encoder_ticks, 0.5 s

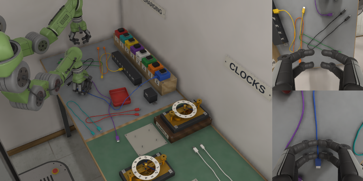R joints -49 21 34 32 137 108 -13, 440 163 800, 7 -13 -99, -88 -47 0, 0, tips 18 -6 132, 18 5 133, -18 9 130, -18 -8 130. L joints 24 13 50 52 116 153 80, 537 405 970, 1 0 -100, -98 20 -1, 16, tips 18 16 131, 18 -16 131, -18 -16 130, -18 16 131. Torso joints 746. Base. Camera 80 -1079 1966, 36 64 -68, 87 -50 -1
1489,2284,2431,2408,3608,3279,1901,0,18,-6,132,18,5,133,-18,9,130,-18,-8,130,2325,2201,2618,2635,3365,3787,2959,16,18,16,131,18,-16,131,-18,-16,130,-18,16,131,746,0,0,2048

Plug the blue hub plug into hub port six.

1529,2252,2543,2432,3535,3445,1927,0,18,15,114,18,-27,103,-18,-19,107,-18,20,107,2325,2200,2619,2635,3364,3788,2958,16,18,16,131,18,-16,131,-18,-16,130,-18,16,130,746,0,0,2048
